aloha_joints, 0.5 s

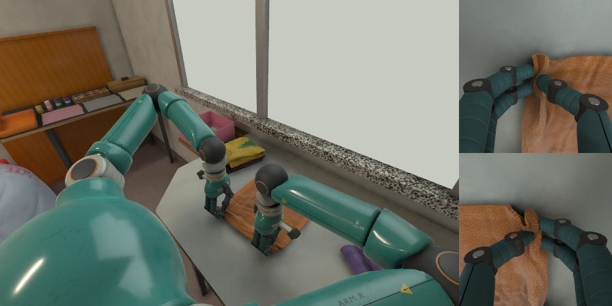R joints 121 61 -76 128 -84 86 89, 398 -84 28, 0 1 -100, -100 -9 0, 2, tips 0 -9 144, 12 10 146, -12 9 146. L joints 137 66 -95 133 -81 73 100, 381 106 25, 0 0 -100, 99 11 0, 2, tips 0 9 143, 12 -10 145, -12 -9 145. Torso joints 274. Base. Camera 106 -339 598, 49 67 -56, 77 -64 -8
[2.393, 1.144, -1.662, 2.326, -1.410, 1.277, 1.753, 0.01, 0.000, 0.009, 0.143, 0.012, -0.010, 0.145, -0.012, -0.009, 0.145, 2.118, 1.061, -1.322, 2.228, -1.462, 1.501, 1.549, 0.01, 0.000, -0.009, 0.144, 0.012, 0.010, 0.146, -0.012, 0.009, 0.146, 0.274, 0.000, 0.000, 0.000]

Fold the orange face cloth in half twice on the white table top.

[2.434, 1.168, -1.618, 2.283, -1.325, 1.330, 1.693, 0.00, 0.000, 0.004, 0.141, 0.012, -0.006, 0.144, -0.012, -0.006, 0.144, 2.161, 1.069, -1.283, 2.180, -1.393, 1.545, 1.507, 0.00, 0.000, -0.003, 0.142, 0.012, 0.005, 0.144, -0.012, 0.004, 0.144, 0.274, 0.000, 0.000, 0.000]
